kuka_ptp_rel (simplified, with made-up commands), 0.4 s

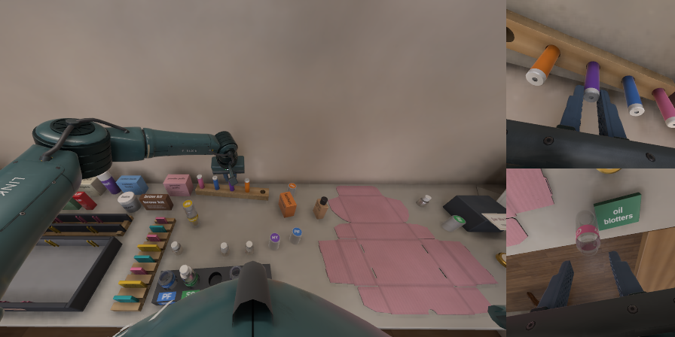R joints 54 84 -74 46 -95 91 -41, 219 -742 949, -40 -3 -92, 6 -100 0, 48. L joints 91 16 -113 73 -100 60 -114, 593 88 934, 30 3 -95, -6 100 1, 19. Torso joints 471. Base. Head 0 41. Camera 113 0 1407, 75 0 -66, 0 -100 0

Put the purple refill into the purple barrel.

L: PTP_REL {A1 4.43, A2 1.50, A3 2.08, A4 2.81, A5 2.69, A6 4.13, A7 -0.88}
L: GRIP(15.0)
